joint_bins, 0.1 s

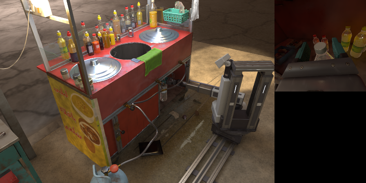R joints -64 124 124 110 -15 -109, 373 761 302, 20 97 9, 98 -20 0, 66. Torso joints 16. Base. Camera -1806 750 1680, 81 13 -58, 11 -99 -7

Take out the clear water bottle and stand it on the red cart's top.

128 128 128 128 128 128 70 128 128 128 128
